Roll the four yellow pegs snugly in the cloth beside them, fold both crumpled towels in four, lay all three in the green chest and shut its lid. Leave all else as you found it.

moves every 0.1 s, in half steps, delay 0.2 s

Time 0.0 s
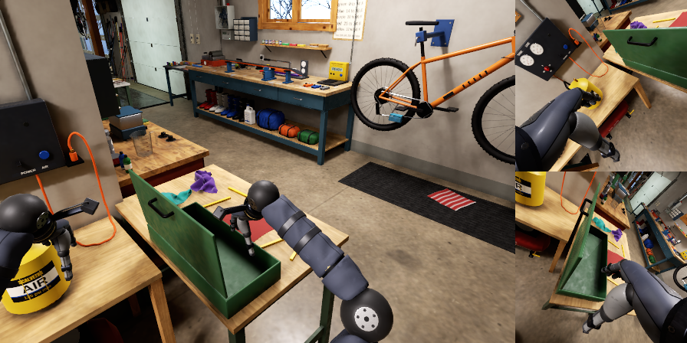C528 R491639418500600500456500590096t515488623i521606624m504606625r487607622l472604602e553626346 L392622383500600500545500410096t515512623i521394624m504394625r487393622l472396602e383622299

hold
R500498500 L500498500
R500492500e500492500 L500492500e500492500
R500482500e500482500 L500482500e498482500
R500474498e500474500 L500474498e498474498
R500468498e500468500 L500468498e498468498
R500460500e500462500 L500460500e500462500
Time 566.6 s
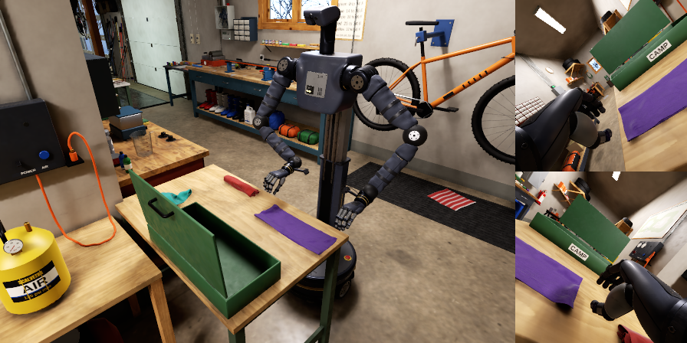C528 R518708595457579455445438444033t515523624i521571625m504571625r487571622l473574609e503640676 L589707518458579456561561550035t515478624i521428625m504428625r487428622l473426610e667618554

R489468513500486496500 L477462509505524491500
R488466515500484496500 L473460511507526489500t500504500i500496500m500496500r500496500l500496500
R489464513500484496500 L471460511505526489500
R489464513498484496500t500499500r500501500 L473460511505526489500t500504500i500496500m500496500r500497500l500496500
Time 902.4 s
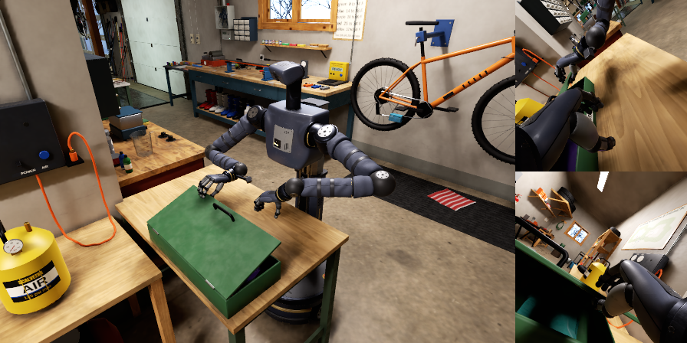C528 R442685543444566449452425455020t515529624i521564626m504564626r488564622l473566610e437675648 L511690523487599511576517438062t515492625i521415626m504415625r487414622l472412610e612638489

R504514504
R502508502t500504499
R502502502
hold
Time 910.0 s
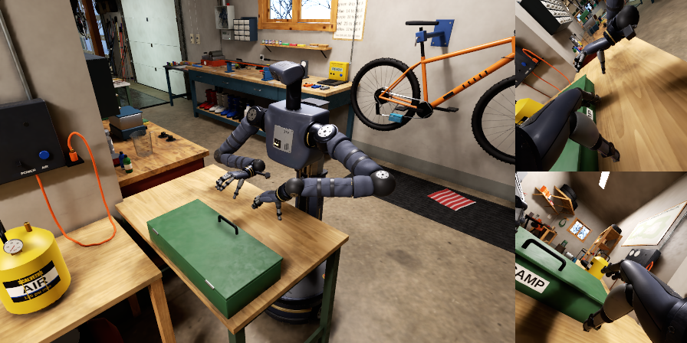C528 R464690563448570451449428453096t515488623i521605624m504606625r487605622l473602604e447685658 L511690523487599511576517438096t515512623i521396625m503394626r487393622l472396602e612638489

hold
hold
hold
hold
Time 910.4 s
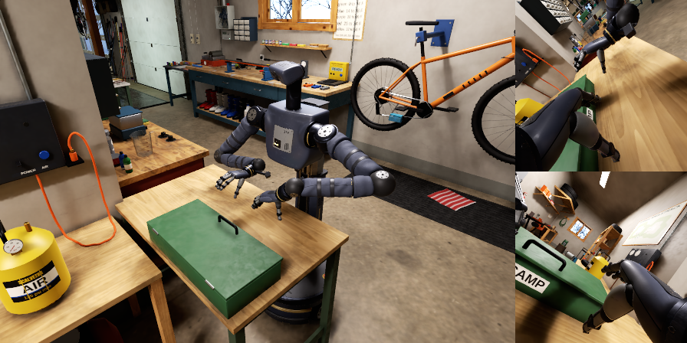C528 R464690563448570451448429452096t515488623i521605624m504606625r487606622l473601604e447685657 L511690523487599511576517438096t515512623i521396625m503394626r487393622l472395602e612638489

hold
hold
hold
hold
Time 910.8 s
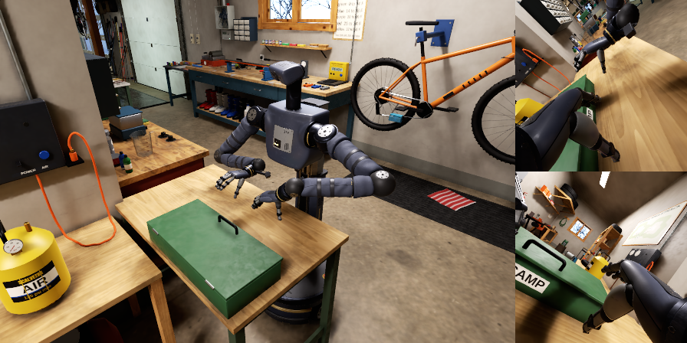C528 R464690563448570451449429452096t515488623i521605624m504606625r487606622l473601604e447685657 L511690523487599511576517438096t515512623i521396625m503394626r487393622l472395602e612638489

done
